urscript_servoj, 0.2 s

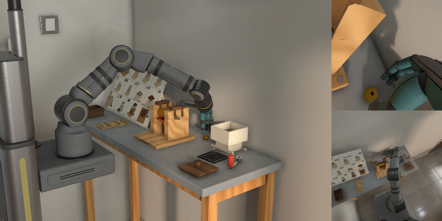R joints 1 43 -35 83 69 56 -93, 574 -135 47, 0 0 -100, 87 50 0, 41, tips 12 12 104, 20 66 105, 5 66 105. Torso joints 459. Base. Camera -492 -1412 610, 54 79 -28, 83 -56 -1
servoj([0.0136, 0.7540, -0.6068, 1.4420, 1.1990, 0.9859, -1.6186])
rq_move(125)
set_thumb([0.012, 0.012, 0.104])
set_index([0.020, 0.066, 0.105])
set_middle([0.005, 0.066, 0.105])
set_torso([0.459])
set_base([0.000, 0.000, 0.0000])

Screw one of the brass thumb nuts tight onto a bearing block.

servoj([0.0297, 0.7934, -0.5729, 1.4556, 1.2367, 0.9451, -1.6678])
set_thumb([0.013, 0.012, 0.104])
